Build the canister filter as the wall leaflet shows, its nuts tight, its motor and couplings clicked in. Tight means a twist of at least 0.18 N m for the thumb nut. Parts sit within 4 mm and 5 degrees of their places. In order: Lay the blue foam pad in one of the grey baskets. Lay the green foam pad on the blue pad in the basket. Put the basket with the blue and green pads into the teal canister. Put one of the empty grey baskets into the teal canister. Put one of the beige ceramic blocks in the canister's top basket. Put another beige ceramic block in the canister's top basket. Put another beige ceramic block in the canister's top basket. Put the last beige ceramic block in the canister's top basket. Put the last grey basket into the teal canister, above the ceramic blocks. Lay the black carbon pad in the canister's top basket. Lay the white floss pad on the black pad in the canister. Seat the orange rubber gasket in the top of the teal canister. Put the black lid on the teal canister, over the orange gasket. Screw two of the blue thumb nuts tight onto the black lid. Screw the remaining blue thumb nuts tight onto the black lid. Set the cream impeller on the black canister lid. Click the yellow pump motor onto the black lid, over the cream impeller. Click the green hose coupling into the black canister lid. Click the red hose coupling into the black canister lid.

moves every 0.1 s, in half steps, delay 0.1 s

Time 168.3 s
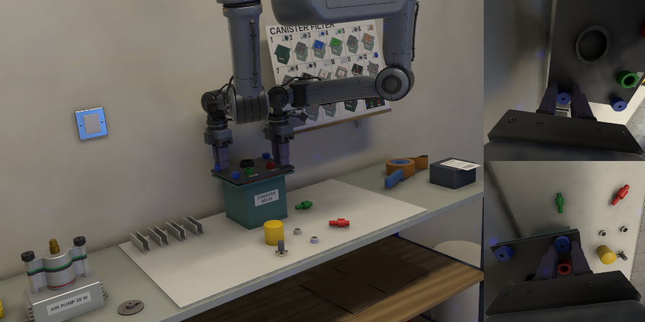C515 R520615644500600501551501414028e603553613 L472615648501600500550499414027e498551567

R529502521 L469500479
R504502512 L494500489
R475500494 L522500509
R459500479 L540500520
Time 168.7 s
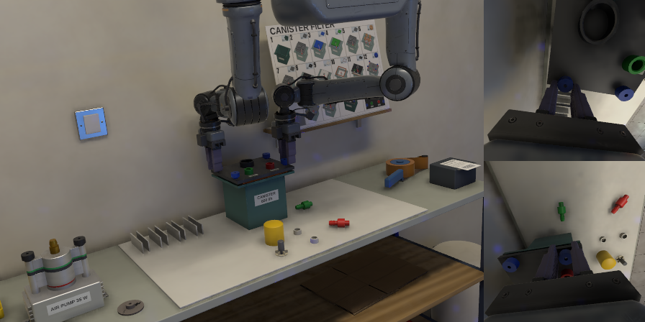C515 R525615648500600500551500414028e605553612 L467615645500600500551500414027e497551565

R471498482 L530500520
R496498491 L506500511
R522500506 L477500493
R539500521 L459500479
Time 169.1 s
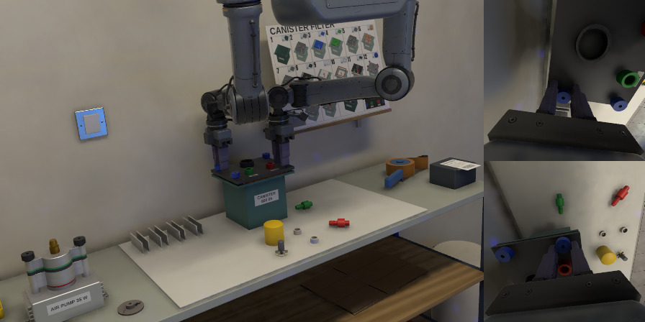C515 R521615645500600501551501414028e604553612 L471615648500600500550500414027e498551566

R530500520 L470498480
R506502511 L494498489
R475500494 L522500506
R459500479 L540500520
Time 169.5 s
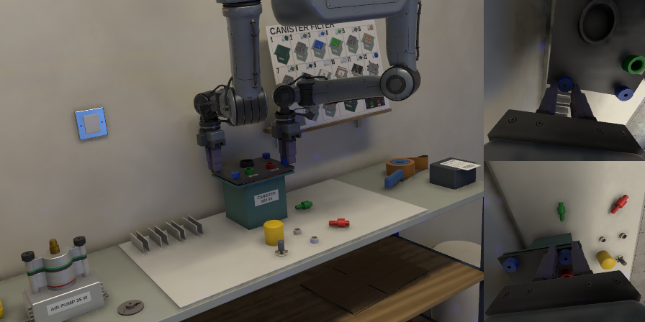C515 R525615648500600500551500414028e605553612 L467615645500600500551500414027e497551565

R470498480 L533500520
R496498491 L506502511
R523500507 L477500493
R539502521 L460500480
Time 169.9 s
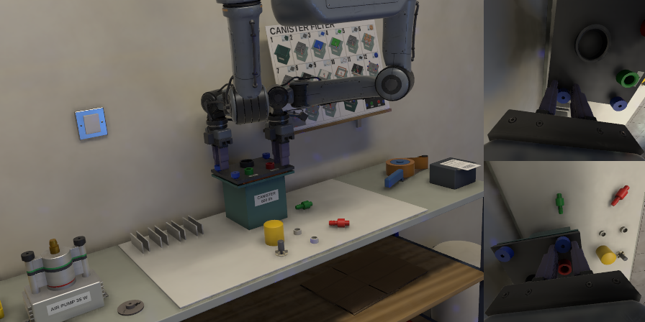C515 R521615645500600501551501414028e604553612 L471615647500600500550500414027e497551566

R527502519 L470500480
R506500511 L494500489
R475498494 L523500507
R459500479 L540500520
